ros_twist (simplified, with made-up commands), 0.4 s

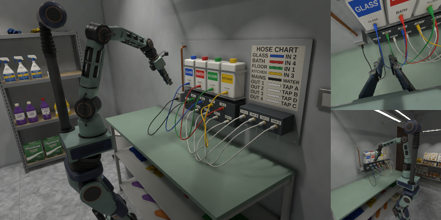R 581 102 399, 50 0 -86, -1 -100 -1, 23. Base. Camera -204 -1157 700, 48 82 -32, 85 -53 -6

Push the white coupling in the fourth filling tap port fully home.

twist: {linear: {x: 0.000, y: 0.000, z: 0.000}, angular: {x: 0.00, y: 0.00, z: 0.00}}
gripper: {position: 0.023}
cmd_vel: {linear: {x: -0.001, y: -0.150}, angular: {z: 0.004}}
